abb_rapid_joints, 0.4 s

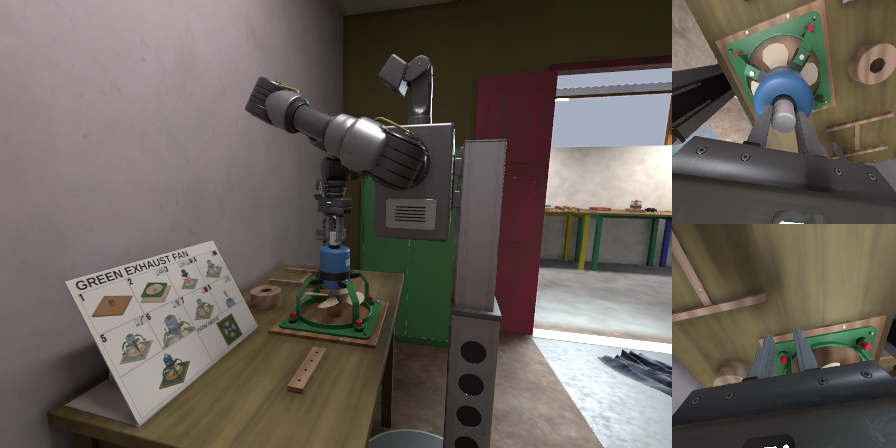R joints 93 35 -113 127 -68 -9 83, 398 -215 142, -2 7 -100, -99 -11 1, 27. L joints 115 -5 -98 131 -66 12 111, 301 3 277, 0 0 -100, 90 -44 0, 32. Torso joints 790. Base. Camera -50 950 459, 34 -93 -14, -94 -34 0
T_ROB_R: MoveAbsJ [93.4,35.3,-112.5,127.2,-67.8,-9.1,82.9], vmax, fine, tool0;
T_ROB_R: g_MoveTo 26.7;
T_ROB_L: MoveAbsJ [115.1,-5.4,-98.4,131.3,-65.5,11.7,111.5], vmax, fine, tool0;
T_ROB_L: g_MoveTo 32.1;
Set_torso [790.1];
Set_base [0.0,0.0,0.0];

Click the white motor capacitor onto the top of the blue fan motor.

T_ROB_L: MoveAbsJ [114.9,-5.4,-98.5,131.2,-65.5,11.5,111.4], vmax, fine, tool0;
T_ROB_L: g_MoveTo 44.0;
Set_base [-0.2,0.0,0.0];
